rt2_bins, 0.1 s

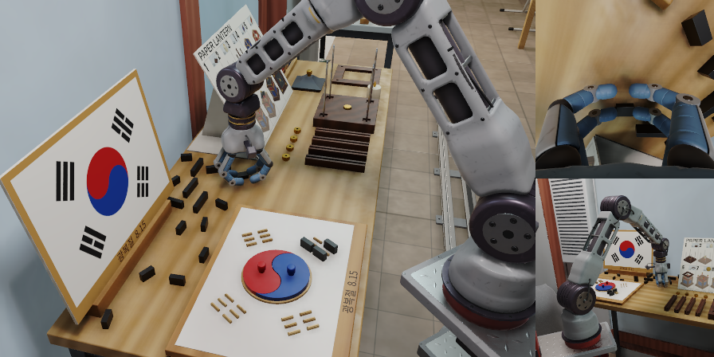R 579 -498 5, -1 1 -100, 98 -21 -1, 14, tips 18 -17 130, 18 13 129, -18 19 130, -18 -19 130. Base. Camera 1004 362 666, -41 -72 -57, -87 49 0

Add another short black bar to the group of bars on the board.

0 128 128 129 128 128 128 229 128 128 128 128 128 128 128 128 128 128 128 128 128 128 128
